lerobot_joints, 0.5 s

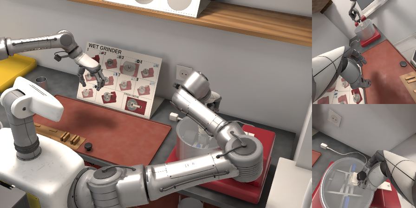R joints 81 76 -69 119 65 -81 77, 657 -309 259, -2 -3 -100, 97 -24 -2, 18, tips 14 24 134, 17 70 136, 7 48 68, -11 47 60. L joints 91 71 -80 96 127 -59 -39, 656 229 238, 0 -1 -100, -22 98 -1, 54, tips 13 -16 134, 26 -85 136, 7 -86 136, -11 -44 71. Torso joints 709. Base. Camera -503 -682 1197, 72 37 -59, 46 -89 1
{"right_j1.pos": 80.5, "right_j2.pos": 76.3, "right_j3.pos": -69.3, "right_j4.pos": 119.4, "right_j5.pos": 64.9, "right_j6.pos": -80.8, "right_j7.pos": 77.2, "right_grip.pos": 18, "right_thumb_x.pos": 14.2, "right_thumb_y.pos": 24.3, "right_thumb_z.pos": 134.2, "right_index_x.pos": 17.4, "right_index_y.pos": 69.5, "right_index_z.pos": 135.5, "right_middle_x.pos": 6.7, "right_middle_y.pos": 48.3, "right_middle_z.pos": 67.9, "right_ring_x.pos": -10.8, "right_ring_y.pos": 47.0, "right_ring_z.pos": 60.2, "left_j1.pos": 91.5, "left_j2.pos": 70.7, "left_j3.pos": -79.7, "left_j4.pos": 96.5, "left_j5.pos": 127.3, "left_j6.pos": -58.8, "left_j7.pos": -39.5, "left_grip.pos": 52, "left_thumb_x.pos": 12.8, "left_thumb_y.pos": -15.5, "left_thumb_z.pos": 133.9, "left_index_x.pos": 25.8, "left_index_y.pos": -85.3, "left_index_z.pos": 135.6, "left_middle_x.pos": 7.0, "left_middle_y.pos": -86.0, "left_middle_z.pos": 135.6, "left_ring_x.pos": -10.6, "left_ring_y.pos": -43.5, "left_ring_z.pos": 70.9, "t1.pos": 709.5, "forward.pos": 0.0, "left.pos": 0.0, "turn_left.pos": 0.0}

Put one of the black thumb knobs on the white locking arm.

{"right_j1.pos": 81.1, "right_j2.pos": 75.4, "right_j3.pos": -69.6, "right_j4.pos": 119.2, "right_j5.pos": 64.7, "right_j6.pos": -83.5, "right_j7.pos": 79.8, "right_grip.pos": 15, "right_thumb_x.pos": 14.2, "right_thumb_y.pos": 23.1, "right_thumb_z.pos": 134.2, "right_index_x.pos": 17.4, "right_index_y.pos": 70.5, "right_index_z.pos": 135.6, "right_middle_x.pos": 6.6, "right_middle_y.pos": 47.8, "right_middle_z.pos": 68.3, "right_ring_x.pos": -10.8, "right_ring_y.pos": 46.4, "right_ring_z.pos": 60.3, "left_j1.pos": 91.5, "left_j2.pos": 70.7, "left_j3.pos": -79.7, "left_j4.pos": 96.5, "left_j5.pos": 127.3, "left_j6.pos": -58.8, "left_j7.pos": -39.4, "left_grip.pos": 52, "left_thumb_x.pos": 12.5, "left_thumb_y.pos": -15.2, "left_thumb_z.pos": 133.9, "left_index_x.pos": 25.9, "left_index_y.pos": -86.0, "left_index_z.pos": 135.6, "left_middle_x.pos": 7.0, "left_middle_y.pos": -86.1, "left_middle_z.pos": 135.5, "left_ring_x.pos": -10.6, "left_ring_y.pos": -43.5, "left_ring_z.pos": 70.8, "t1.pos": 709.4, "forward.pos": 0.0, "left.pos": 0.1, "turn_left.pos": 0.0}
